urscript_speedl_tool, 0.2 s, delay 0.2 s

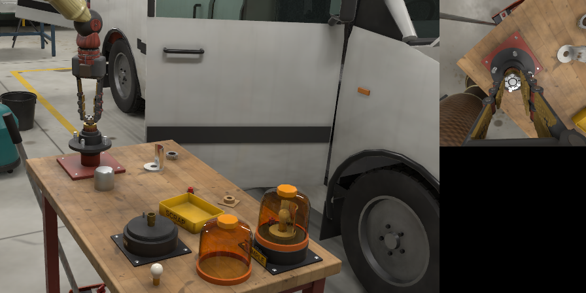R -364 546 1684, 0 100 0, 100 0 -7, 31. Camera 723, 2 35 94, 100 -7 0

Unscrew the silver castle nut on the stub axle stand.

speedl(in_tool([0.001, -0.002, -0.001, -0.03, 0.00, -2.09]), a=5)
rq_move(216)
